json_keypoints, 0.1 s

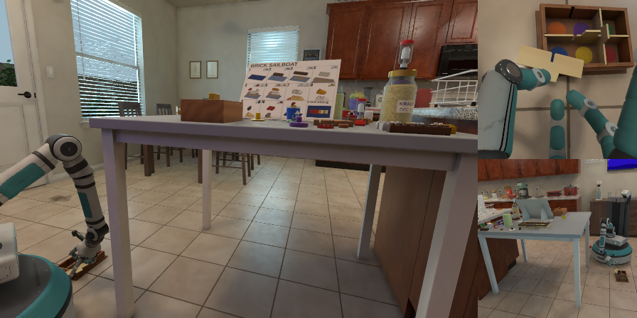R 390 230 123, -19 58 -79, 89 -24 -39, 27, tips 0 -27 145, 112 -36 130, 11 16 146, -11 16 146, -111 -36 131. Base. Camera 200 -1086 888, 67 71 -21, 73 -68 3
{"arm": {"points": [412.9, 160.0, 217.4, 369.3, 235.6, 131.8, 411.4, 224.2, 113.3], "thumb": [0.0, -26.5, 145.2], "index": [112.0, -36.2, 129.6], "middle": [11.4, 15.6, 145.9], "ring": [-11.2, 15.5, 145.7], "little": [-110.8, -36.2, 130.7]}, "base": [0.0, 0.0, 0.000]}

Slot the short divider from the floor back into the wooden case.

{"arm": {"points": [415.0, 145.9, 206.8, 371.5, 232.2, 131.9, 408.2, 215.5, 106.5], "thumb": [0.0, -24.1, 146.3], "index": [113.6, -36.5, 128.9], "middle": [12.7, 16.7, 146.6], "ring": [-12.6, 17.1, 146.7], "little": [-112.7, -36.6, 128.6]}, "base": [0.0, -0.1, 0.000]}
